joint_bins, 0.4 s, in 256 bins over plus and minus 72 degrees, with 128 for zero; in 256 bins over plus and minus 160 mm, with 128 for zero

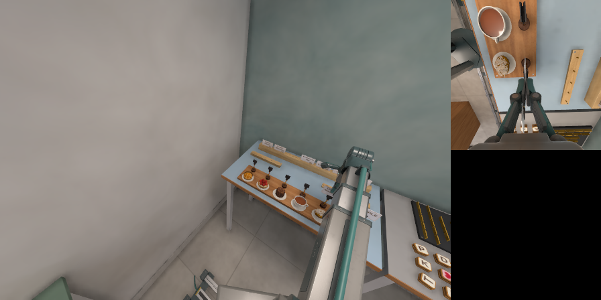R joints 30 100 80 80 0 -100 -89, 578 -306 161, 0 0 -100, 86 -51 0, 0. Torso joints 652. Base. Camera 40 181 795, 78 10 -62, 13 -99 0

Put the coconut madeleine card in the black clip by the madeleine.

128 127 128 128 128 129 128 1 128 128 128 128
